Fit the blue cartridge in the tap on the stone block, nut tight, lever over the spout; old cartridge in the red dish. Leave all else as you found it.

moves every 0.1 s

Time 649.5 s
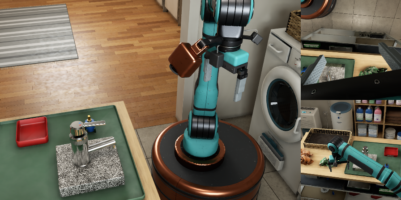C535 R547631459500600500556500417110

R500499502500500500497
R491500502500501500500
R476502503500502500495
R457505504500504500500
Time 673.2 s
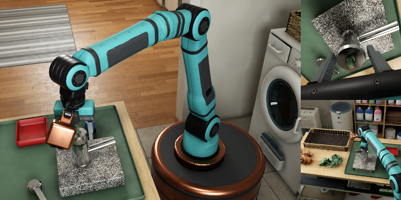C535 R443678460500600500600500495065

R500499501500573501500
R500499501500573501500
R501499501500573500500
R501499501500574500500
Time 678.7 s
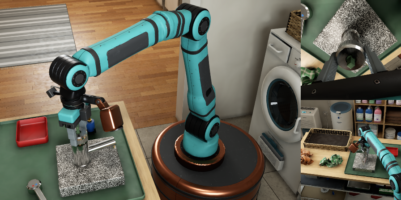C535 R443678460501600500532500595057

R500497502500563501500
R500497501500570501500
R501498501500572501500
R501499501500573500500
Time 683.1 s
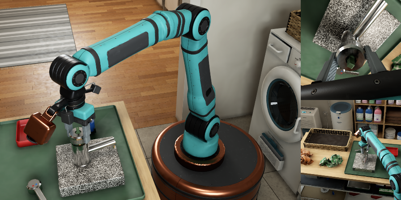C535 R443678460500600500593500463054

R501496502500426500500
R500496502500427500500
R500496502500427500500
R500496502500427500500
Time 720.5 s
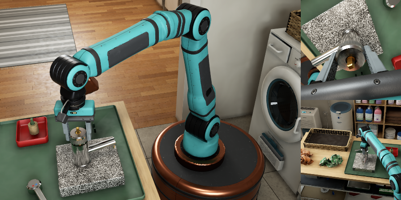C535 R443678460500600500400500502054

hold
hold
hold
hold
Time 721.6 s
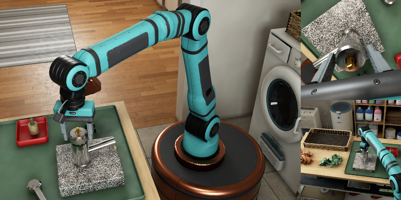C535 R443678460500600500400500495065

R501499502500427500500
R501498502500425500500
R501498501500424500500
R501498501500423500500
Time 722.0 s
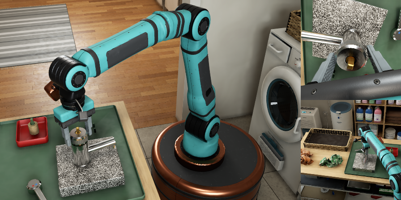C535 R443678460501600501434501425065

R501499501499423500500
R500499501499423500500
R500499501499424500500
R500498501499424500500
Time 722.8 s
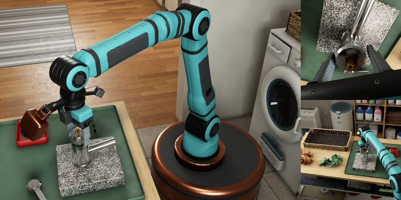C535 R443678460500600500582500442065

R500498501499424500500
R500499502500424500500
R500499502500423500500
R500499501500423500500
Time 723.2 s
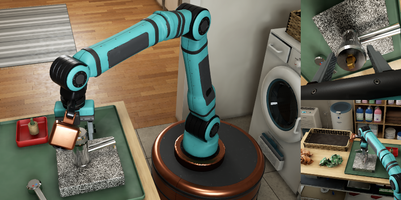C535 R443678460499600500598500521065

R501498501500423500500
R501498501500424499500
R501498501500424499500
R500499501500424499500
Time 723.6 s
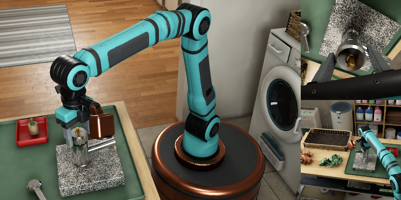C535 R443678460500600500550500587065

R500499501500426500500
R500499501500442500500
R501498501500462500460
R501498501500484500460
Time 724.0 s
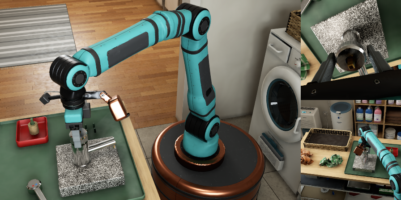C535 R443678460500600499484501599063

R501499501500503500460
R500499501500527500490
R500499501500550500490
R500499501500566500490
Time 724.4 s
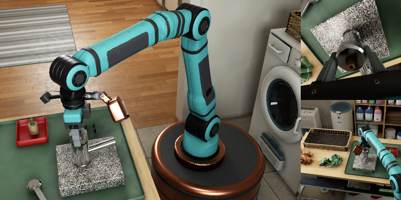C535 R443678460500600500502500600054

R500499501500573500500
R500499501500575500500
R500499501500576500500
R500499501500577500500
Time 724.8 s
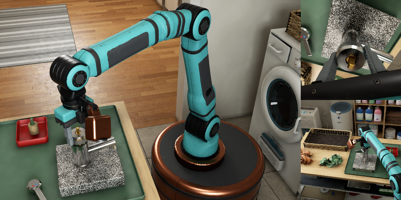C535 R443678460500600500573500568054

R500499501500577500500
R500499501500577500500
R500499501500577500500
R500499501500577500500
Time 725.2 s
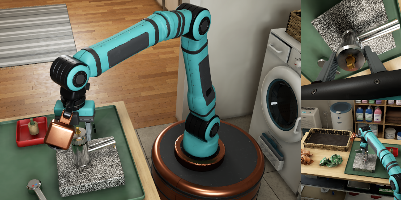C535 R443678460500600500600500491054

R500499501500576500500
R500499501500576500500
R500499501500576500500
R500499501500577500500
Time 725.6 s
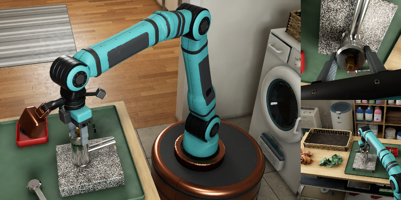C535 R443678460500600500561500421054

R500499501500577500500
R500499501500577500500
R500499501500577500500
R500499501500577500500
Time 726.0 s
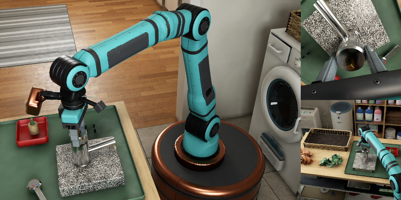C535 R443678460500600500482500402054

R500499501500577500500
R500499501500576500500
R500499501500576500500
R500499501500576500500
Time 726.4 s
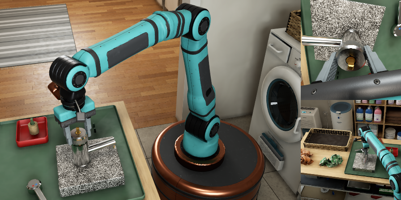C535 R443679460500600500415500447054

R500499502500573500500
R500499502500554500500
hold
R500499502500513500500
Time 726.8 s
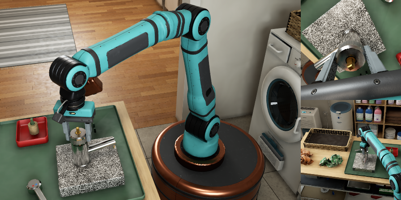C535 R443679460500600500400500509054

hold
hold
hold
R500499502500477500511
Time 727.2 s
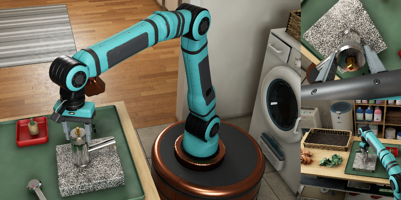C535 R443679460500600500401500513054

R500499502500453500500
R500499502500434500500
R501498501500426500500
R501498501500424500500
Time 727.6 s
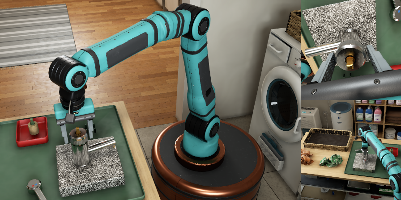C535 R443679460501600500410501457065

R501498501500424501500
R500499501499423501500
R500499501499423500500
R500499501500423500500
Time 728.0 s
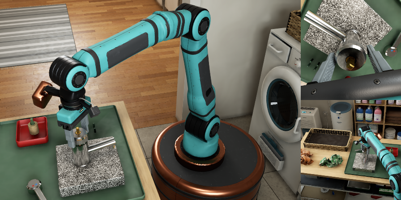C535 R443679460500600500471500404065

R501498501500424500500
R501498501499424500500
R501498501499424500500
R500499501499423500500
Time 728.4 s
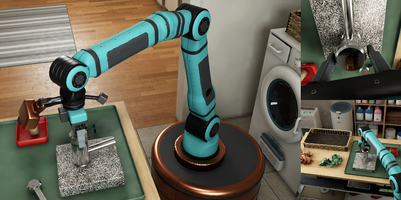C535 R443679460500600501551500414065

R500499501499423500500
R500499501500423500500
R501498502500424500500
R501498501500424500500
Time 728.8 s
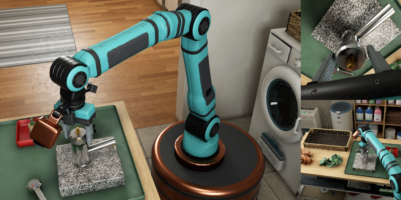C535 R443679460499600500598501480065

R501498501500424500500
R500499501500423499500
R500499501500423499500
R500499502500423499500
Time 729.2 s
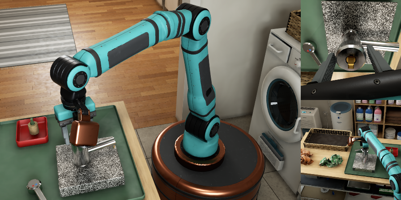C535 R443679460499600500581500559065

R500499501500423499500
R501499501500424500500
R501499501500427500500
R501498501500443500500
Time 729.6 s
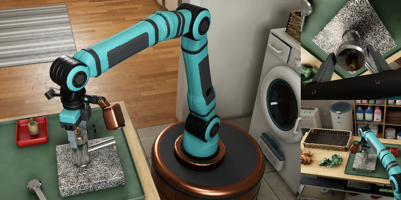C535 R443679460500600500511500599065

R501498501500463500460
R500499501500484500460
R500499501500502500460
R500499501500527500500
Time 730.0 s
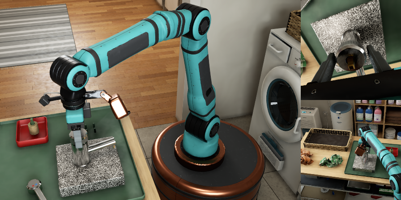C535 R443679460500600500481500598065

R500498501500549500500
R501499501500565500460
R501499501500573500490
R501499501500576500490
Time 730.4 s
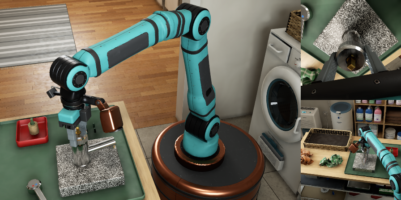C535 R443679460500600500540500592054

R501499501500577500490
R500499501500577500500
R500499501500577500500
R500499501500576500500
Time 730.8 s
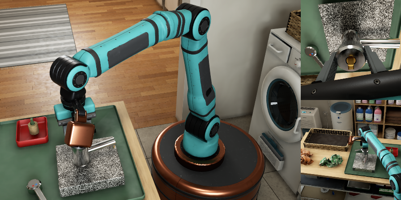C535 R443679460500600500595500532054

R500499501500576500500
R500499501500576500500
R500499501500577500500
R500499501500577500500
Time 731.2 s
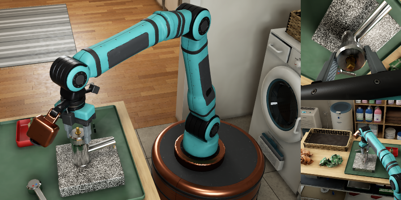C535 R443679460500600500588500452054

R500499501500577500500
R500499501500577500500
R500499501500577500500
R500499501500577500500
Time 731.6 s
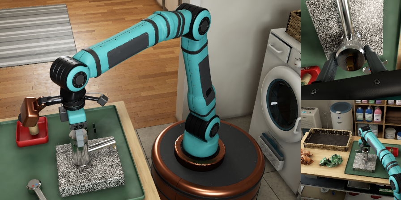C535 R443679460500600500523500403054

R500499501500576500500
R500499501500576500500
R500499501500576500500
R500499501500577500500
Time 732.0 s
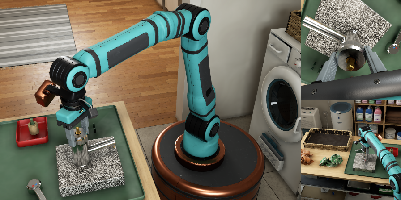C535 R443679460500600500444500417054

R500499502500577500500
R500499502500577500500
R500499502500573500500
R500499502500554500500
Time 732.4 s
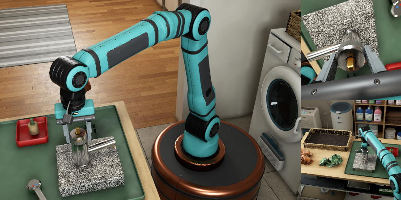C535 R443679459500600500401500486054

hold
hold
hold
hold
